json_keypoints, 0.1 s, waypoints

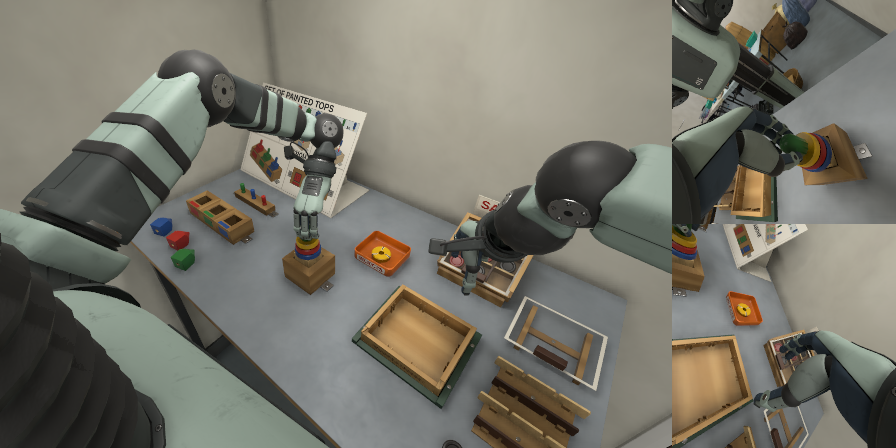R 484 -93 198, -1 0 -100, 92 39 -1, 64, tips 13 1 105, 20 77 105, 5 77 105, -8 34 55. L 482 215 140, -1 -1 -100, 96 28 -2, 17, tips 13 -25 104, 18 -56 105, 3 -52 104, -10 -49 102. Base. Camera 81 -111 577, 65 42 -63, 54 -84 0
{"right": {"points": [485.3, -93.0, 318.5, 445.7, -109.6, 198.7, 523.3, -76.9, 198.2], "thumb": [12.8, 0.6, 104.6], "index": [20.2, 77.4, 105.4], "middle": [4.9, 77.3, 105.4], "ring": [-8.1, 34.1, 55.0]}, "left": {"points": [483.9, 216.5, 259.5, 500.1, 220.1, 139.3, 464.7, 209.8, 139.8], "thumb": [12.6, -24.6, 103.8], "index": [18.4, -56.3, 105.3], "middle": [3.0, -51.7, 104.1], "ring": [-10.4, -49.1, 102.5]}, "base": [0.0, 0.0, 0.000]}

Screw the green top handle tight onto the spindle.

{"right": {"points": [485.2, -93.8, 318.3, 445.6, -110.3, 198.6, 523.3, -77.6, 198.1], "thumb": [12.1, 0.6, 104.6], "index": [20.2, 77.0, 105.3], "middle": [4.9, 77.5, 105.4], "ring": [-8.1, 33.9, 53.5]}, "left": {"points": [484.5, 216.1, 259.4, 494.0, 215.5, 139.2, 471.0, 214.7, 139.6], "thumb": [14.4, -42.1, 97.5], "index": [17.3, -41.3, 100.4], "middle": [4.0, -48.7, 104.1], "ring": [-10.4, -49.0, 102.5]}, "base": [-0.1, 0.2, 0.000]}
